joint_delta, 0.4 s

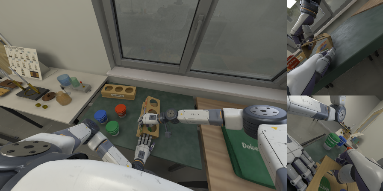R joints 76 20 -119 94 -33 13 97, 399 101 780, -4 33 -94, -13 94 33, 0, tips 18 52 118, 21 65 125, 4 66 125, -12 66 122, -27 64 109. L joints 33 26 -118 113 -32 -99 114, 283 52 677, 31 -1 -95, -95 0 -31, 30, tips 56 -104 74, 27 -143 97, 4 -154 101, -18 -145 97, -40 -124 84. Torso joints 691. Base. Camera 125 21 1402, 65 19 -74, 28 -96 0

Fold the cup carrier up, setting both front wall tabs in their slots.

R672275297466575427672500t502518490i500487496m500493498r500497499l500499500 L503507508501544530496485t500500500i500506506m501522519r501507506l500499499 B500500500
